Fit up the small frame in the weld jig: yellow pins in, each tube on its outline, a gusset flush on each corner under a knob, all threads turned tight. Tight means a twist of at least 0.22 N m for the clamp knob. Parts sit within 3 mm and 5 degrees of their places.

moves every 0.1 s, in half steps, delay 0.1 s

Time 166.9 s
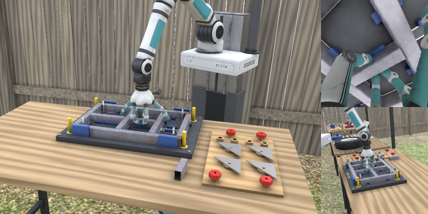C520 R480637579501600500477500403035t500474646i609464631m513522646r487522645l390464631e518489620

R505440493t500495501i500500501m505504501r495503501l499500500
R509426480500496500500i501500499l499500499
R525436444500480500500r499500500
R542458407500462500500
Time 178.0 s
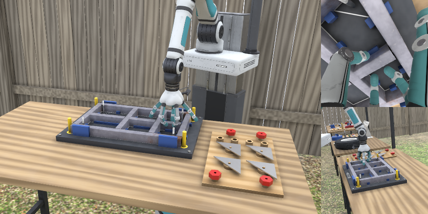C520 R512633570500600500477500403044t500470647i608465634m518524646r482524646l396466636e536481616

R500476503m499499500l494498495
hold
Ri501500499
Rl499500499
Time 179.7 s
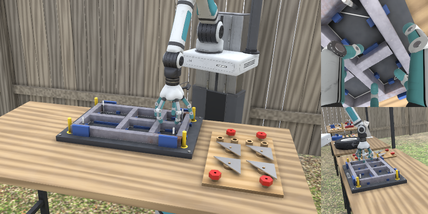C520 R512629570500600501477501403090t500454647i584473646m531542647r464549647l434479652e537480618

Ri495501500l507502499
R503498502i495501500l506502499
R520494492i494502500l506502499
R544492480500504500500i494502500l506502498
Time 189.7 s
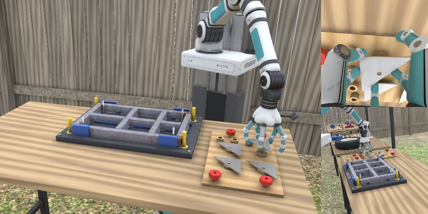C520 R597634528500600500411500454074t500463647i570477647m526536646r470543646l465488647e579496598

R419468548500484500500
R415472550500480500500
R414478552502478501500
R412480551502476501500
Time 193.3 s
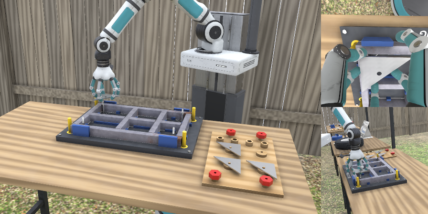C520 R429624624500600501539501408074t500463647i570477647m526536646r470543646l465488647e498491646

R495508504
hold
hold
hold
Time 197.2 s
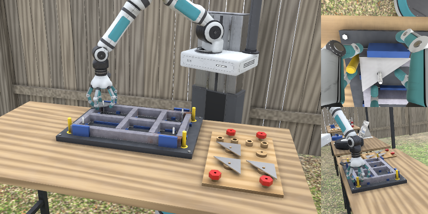C520 R427634624499600501539501408092t500452647i570477647m531543646r464549644l457485647e494497645

hold
R502482501
R507466497
R528454485500502500500
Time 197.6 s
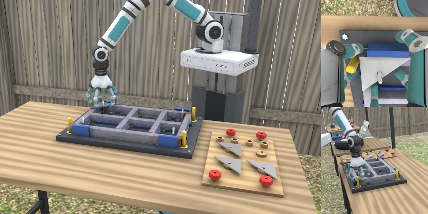C520 R427632624499600501539501408091t500452647i570477647m531543646r465548644l457485647e496495645

R554452469500506500500l499500500
R577462454500512500500t500501500
R587476447500516500500
R592484443500522500500l499500500
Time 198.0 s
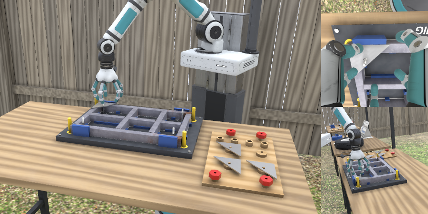C520 R440623616499600501533502406090t500453647i570477647m531543646r465548644l456485647e506485642

R592488443500528500500
R594490444501532498500
R594492444498532499500
R591494444498532499500
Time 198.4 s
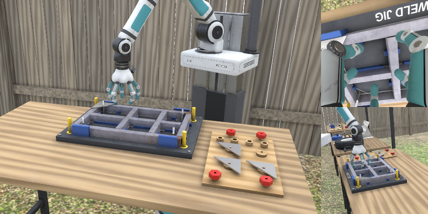C520 R460621603499600502512502401090t500453647i570477647m531543646r465548644l456485647e517479636

R593494446498532499500
R592496443498532499500
R592496443498532499500
R593498446498532499500
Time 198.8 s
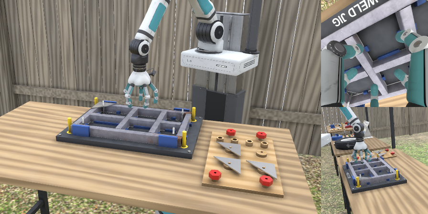C520 R480620590499600502487502401090t500453647i570477647m531543646r465548644l456485647e527476631

R593500446498532499500
R591500444498532499500
R591500444498532499500
R591500444498532499500
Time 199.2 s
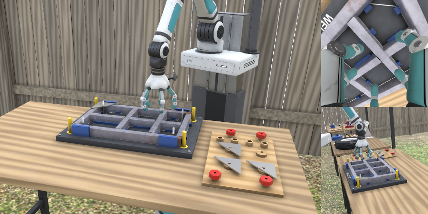C520 R503621576499600501461501408090t500453647i570477647m531543646r465548644l456485647e536475625

R591502444498532499500
R590504446498532499500
R590504446498532499500
R591504444500532497500
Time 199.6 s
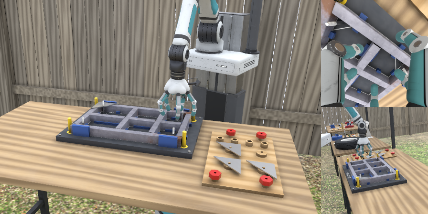C520 R524622563499600501439500420090t500453647i570477647m531543646r465548644l456485647e545477619

R591506444498532499500
R590508446498532499500
R590510446498532499500
R590512446498532499500
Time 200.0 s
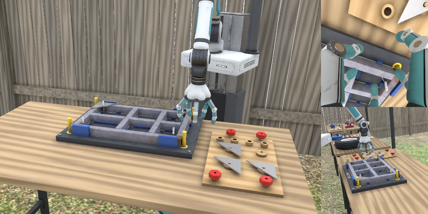C520 R544624550500600501422500438090t500453647i570477647m531543646r465548644l456485647e554480611

R590514446498530499500
R590518446498526499500
R587522447498522499500
R581532452498516499500
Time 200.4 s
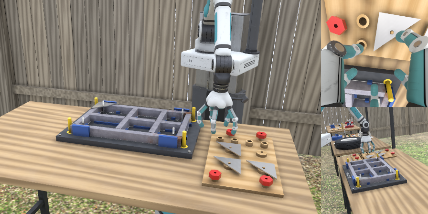C520 R562628539500600501412500453090t500453647i570477647m531543646r465548644l456485647e564488603

R569540458498508499500
R542542476498504499500
R515538493
R502522501
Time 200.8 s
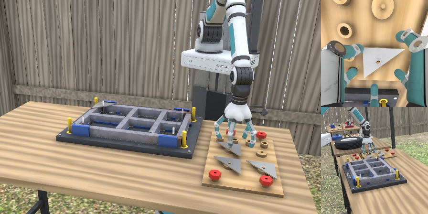C520 R574637531500600501409500459090t500453647i570477647m531543646r465548644l456485647e569496596

hold
hold
hold
hold
hold
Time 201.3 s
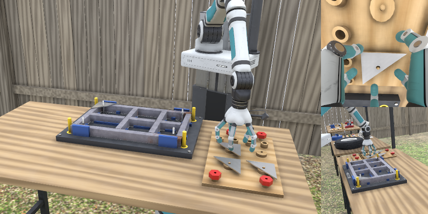C520 R574639531500600500409500459090t500453647i570477647m531543646r465548644l456485647e569497595

R497498505
hold
hold
R500496503
hold
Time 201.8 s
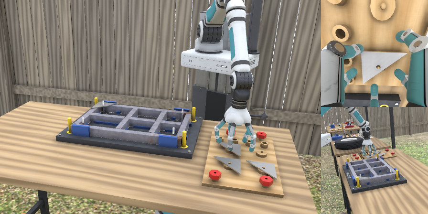C520 R574639531500600500409500459090t500453647i570477647m531543646r465548644l456485647e569497596

R500500503
R500510503
R500518503500498500500
R500520503
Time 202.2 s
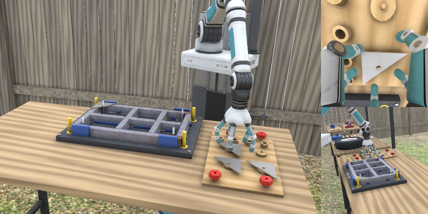C520 R574641531500600500409500458090t500453647i570477647m531543646r465548644l456485647e569498594

R500520503
R500512503
hold
hold
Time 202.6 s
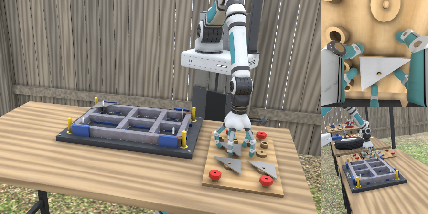C520 R574644531500600500409500458090t500453647i570477647m531543646r465548644l456485647e569500593

Rt500510500m495494501r504494502l509504500
Rr504495502
Rm496495500r503496502l508503500
Rt500503500
Rt500504499m499498500r502497502l504501499
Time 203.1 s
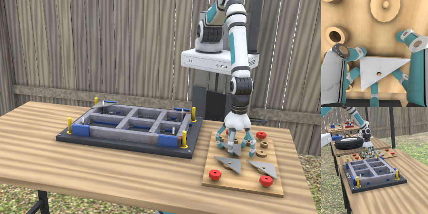C520 R574644531500600500409500458077t500461647i570477647m527538647r468544646l463488647e569500593

Rt500506498m498497499l505501499
Rt500507497m498496499r503495501l506501498
Rt500507498m497495499r503494500l507501498
Rt500507498m497494499r502493499l508501498
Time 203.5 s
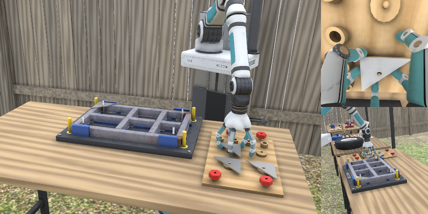C520 R574644531500600500409500458075t500463646i570477647m527537647r470544648l465488647e569500593

Rm497493499r501492497l507502498
hold
hold
R499496504
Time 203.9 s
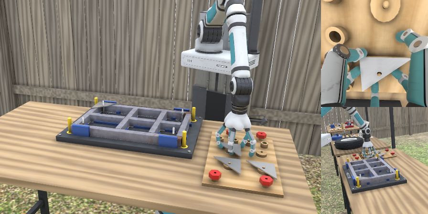C520 R574644531500600500409500458074t500463647i570477647m527536647r470544646l465488647e569500593

R501494506
R500490503
R500488503
hold
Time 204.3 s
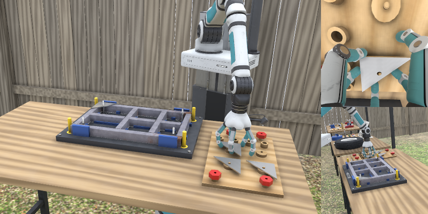C520 R574643531500600500409500458074t500463647i570477647m527536647r470544646l465488647e569499594

hold
R499496502
hold
R499494502
R499484502
R498472503499502502500
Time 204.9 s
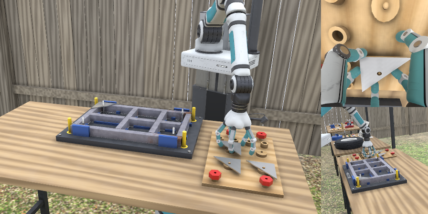C520 R574641531500600500409500458074t500463647i570477647m527536647r470544646l465488647e569498594

R487458505499510502500
R474448506500522500500
R454446506500540500500
R438450508500556500500
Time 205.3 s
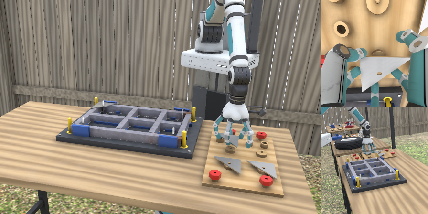C520 R568632532500600500403500475074t500463647i570477647m527536647r470544646l465488647e566492599

R430458509498564499500
R426464511499568502500
R421470510499568502500
R419476511499568502500
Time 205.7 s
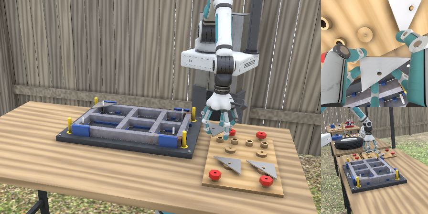C520 R552624533500600499403500525074t500463647i570477647m527536647r470544646l465488647e558487604

R417480512500568500500
R419482511500566500500
R419484511499566502500
R419488511499566502500
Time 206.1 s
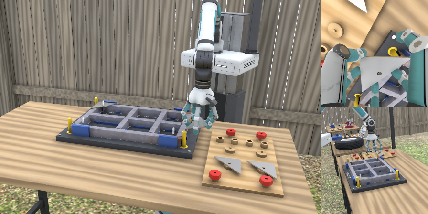C520 R534620536499600499428500570074t500463647i570477647m527536647r470544646l465488647e550485607

R416490511499560502500
R419496511499552502500
R437508509499532502500
R460520508500512500500
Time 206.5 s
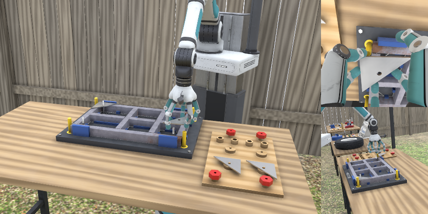C520 R516621538499600499460501592074t500463647i570477647m527536647r470544646l465488647e542487607

R480522503
R493522503
R500512503
hold
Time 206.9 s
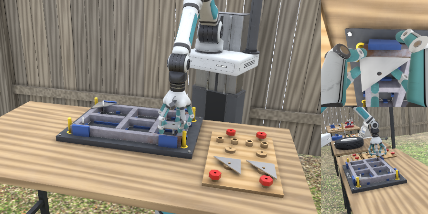C520 R514625538499600499460500592074t500463647i570477647m527536647r470544646l465488647e540489605

hold
hold
R499500504
R501502506
R501504506
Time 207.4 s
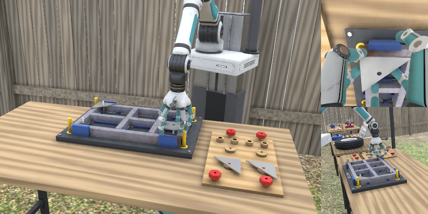C520 R515626538499600499460500592074t500463647i570477647m527536647r470544646l465488647e540490605

R499504504
R499506502498500499500
R499508502
R500512503
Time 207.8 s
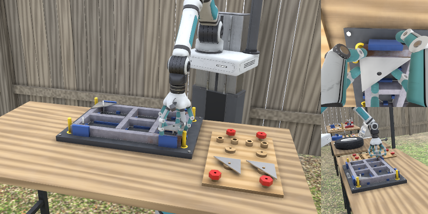C520 R515628538499600498460501592074t500463647i570477647m527536647r470544646l465488647e539491604

R500514503
R500514503
R500514503
R499512502
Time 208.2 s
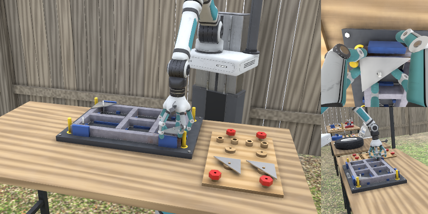C520 R515631538499600498460501592074t500463647i570477647m527536647r470544646l465488647e539493603

R499508502
R499506504
R499506504
hold
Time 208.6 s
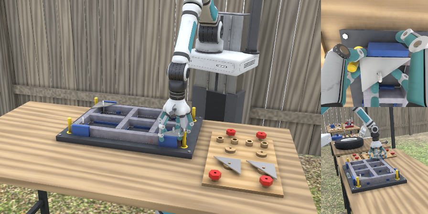C520 R515634538499600498460501592074t500463647i570477647m527536647r470543646l465488647e538494602

hold
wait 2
Rt500488500m505506500r494508500l489496500
Rt500480499m508511500r490514500
Rt500481498m509512499r489516499l489497499
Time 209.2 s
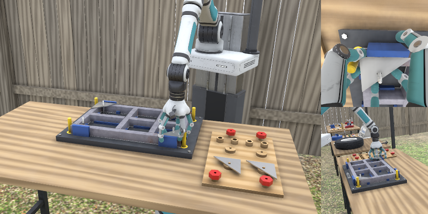C520 R514634538499600498460501592081t500458647i570477647m529538647r468546646l462486647e538494602

Rt500492499m503504500r491512498l493498499
Rt500504501m498498500r500499500l498500500
Rt500508501r504493501l501501501
Rt500507501r505491501
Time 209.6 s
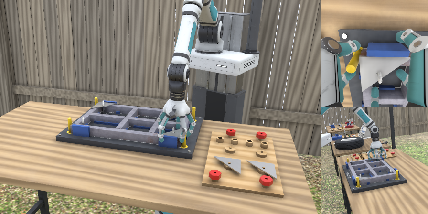C520 R515634538499600498460501592103t500447646i570477647m533544647r460557645l453484646e538494602

hold
Rt500502500r502495501
Rr503494501
Rr503494501
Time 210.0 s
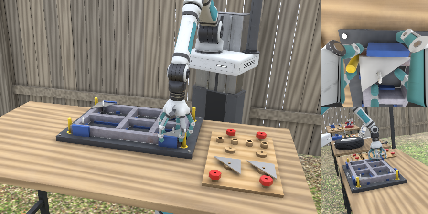C520 R514634538499600498460501592092t500453647i570477647m532543647r464550646l455485647e538494602

Rr502495501
R500496503r499497500
R500484503r497500500
R503468500r494503499
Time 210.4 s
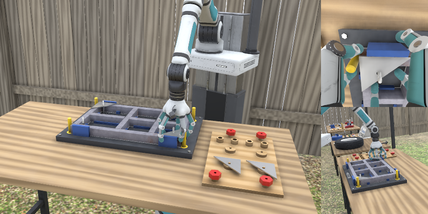C520 R515634538499600498460501592089t500453646i570477647m532543647r467546647l455485647e539493602

R516450492r495505499
R532442479500496500500r499504499
R558460463500486500500r501501500
R580482446500476500500r502500500
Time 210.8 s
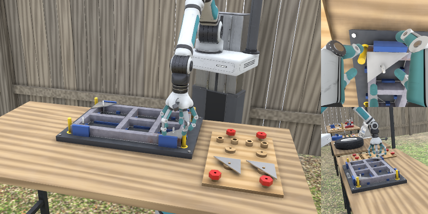C520 R522623533499600498456501590093t500453646i570477647m532543647r463550646l455485647e544489604

R587496439502470501500
R589502441500468500500
R589506441501470498500
R588508442501470498500
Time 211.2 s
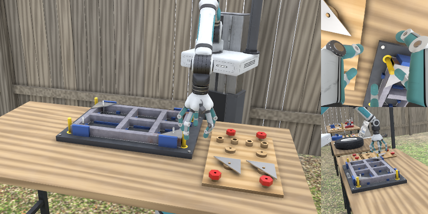C520 R539623521499600499438500579092t500453646i570477647m532543647r463550646l455485647e553495597

R588516442498468499500
R585524443498470499500
R576538448500474500500
R563548459500480500500
